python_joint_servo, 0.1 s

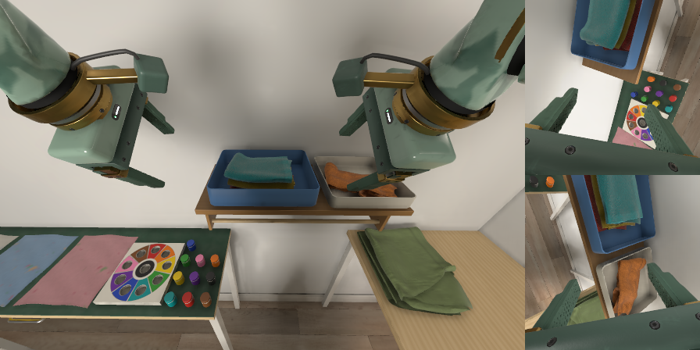R joints 128 47 -81 131 129 -111 30, 383 -149 1347, 61 10 -79, 79 -1 61, 90. L joints 105 46 -55 131 139 -137 41, 388 173 1349, 60 -11 -79, -79 0 -61, 90. Torso joints 431. Base. Head 0 34. Camera 126 1 1486, 82 0 -57, 0 -100 0
right.servo_j([2.226, 0.825, -1.407, 2.291, 2.253, -1.934, 0.529])
right.gripper.move(0.090)
left.servo_j([1.831, 0.802, -0.957, 2.284, 2.432, -2.388, 0.709])
left.gripper.move(0.090)
torso.move(0.431)
base.move(0.000, 0.000, 0.000)
head.move(0.001, 0.601)

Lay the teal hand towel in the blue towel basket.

right.servo_j([2.249, 0.852, -1.406, 2.323, 2.282, -1.941, 0.541])
right.gripper.move(0.092)
left.servo_j([1.842, 0.839, -0.948, 2.316, 2.457, -2.377, 0.708])
left.gripper.move(0.091)
base.move(0.000, 0.000, 0.001)
